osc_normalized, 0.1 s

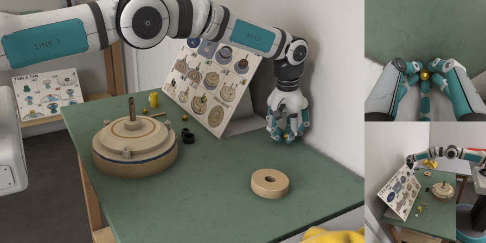R 832 16 17, 12 0 -99, 31 95 4, 28, tips 0 -22 147, 20 -7 147, 13 17 147, -13 18 147, -21 -7 147. Base. Camera 197 -640 511, 38 80 -46, 90 -43 -1

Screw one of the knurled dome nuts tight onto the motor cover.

[0.000, 0.000, 0.000, 0.000, 0.000, 0.000, 0.77, 0.000, 0.000, 0.000, -0.007, 0.003, 0.000, 0.000, 0.000, 0.000, 0.000, 0.000, 0.000, 0.000, 0.000, 0.000, 0.000, 0.000, 0.000]
